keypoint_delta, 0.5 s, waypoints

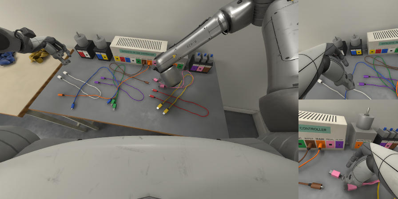R 78 514 434, -34 91 24, 58 0 82, 13, tips 15 30 134, 16 72 135, 7 47 80, -11 44 71. L -395 343 410, 33 94 9, 26 0 -96, 13, tips 16 -30 122, 18 -72 123, 7 -47 80, -11 -43 71. Base. Head 0 62. Camera 1391, 0 88 47, 100 0 0

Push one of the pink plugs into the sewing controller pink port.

R474548514503500505498500497t500500500i500500500m500500500r500500500 L499500500502501496500501505t500500499i500500500m500500500r500500500 B500500500
